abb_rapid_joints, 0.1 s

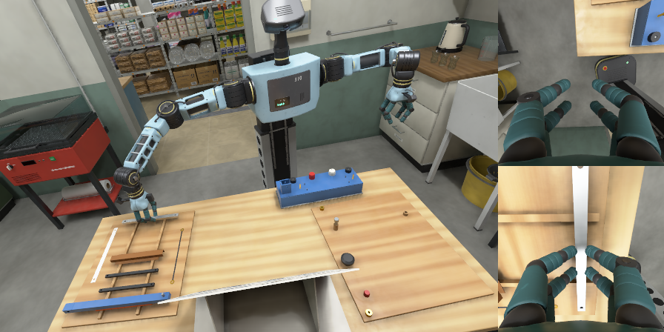R joints 100 98 -125 59 -78 68 -25, 255 -718 35, 0 0 -100, -96 27 0, 10, tips 19 -13 130, 19 13 131, -19 13 131, -19 -13 131. L joints 102 87 -88 125 -81 101 -66, 362 339 235, 0 0 -100, -26 -96 0, 29, tips 19 23 131, 19 -23 131, -19 -22 131, -19 22 131. Torso joints 716. Base. Camera 1089 -439 770, -79 16 -60, 30 94 -14
T_ROB_R: MoveAbsJ [100.1,98.3,-124.9,59.4,-77.9,67.7,-25.3], vmax, fine, tool0;
T_ROB_R: g_MoveTo 9.6;
T_ROB_R: Set_thumb [18.6,-12.7,130.0];
T_ROB_R: Set_index [18.6,13.1,130.6];
T_ROB_R: Set_middle [-18.6,13.1,130.7];
T_ROB_R: Set_ring [-18.6,-12.7,130.5];
T_ROB_L: MoveAbsJ [101.8,86.7,-88.0,125.4,-81.3,100.8,-65.7], vmax, fine, tool0;
T_ROB_L: g_MoveTo 29.4;
T_ROB_L: Set_thumb [19.0,23.0,131.3];
T_ROB_L: Set_index [18.6,-22.7,131.4];
T_ROB_L: Set_middle [-18.6,-22.5,130.9];
T_ROB_L: Set_ring [-18.6,22.3,131.2];
Set_torso [715.7];
Set_base [0.0,0.0,0.0];

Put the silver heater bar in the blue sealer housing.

T_ROB_R: MoveAbsJ [100.8,100.8,-118.7,62.0,-83.0,72.8,-23.8], vmax, fine, tool0;
T_ROB_R: g_MoveTo 0.0;
T_ROB_R: Set_thumb [18.6,6.5,120.9];
T_ROB_R: Set_index [18.6,-16.6,113.7];
T_ROB_R: Set_middle [-18.6,-16.8,113.3];
T_ROB_R: Set_ring [-18.6,17.0,113.2];
T_ROB_L: MoveAbsJ [101.8,86.8,-88.0,125.4,-81.3,100.8,-65.7], vmax, fine, tool0;
T_ROB_L: Set_index [18.6,-23.0,131.4];
T_ROB_L: Set_middle [-18.6,-22.6,130.9];
T_ROB_L: Set_ring [-18.6,21.7,131.2];
